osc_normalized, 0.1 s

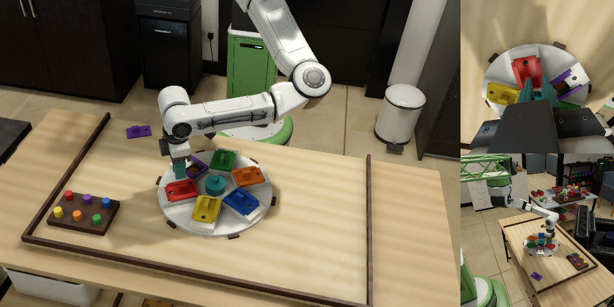R 675 -79 102, 0 0 -100, -87 -50 0, 19. Base. Camera 1524 223 986, -73 -14 -67, -21 98 3

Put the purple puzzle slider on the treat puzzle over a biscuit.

[-0.120, -0.116, -0.012, 0.000, 0.000, -0.007, 0.28, 0.000, 0.000, 0.000]
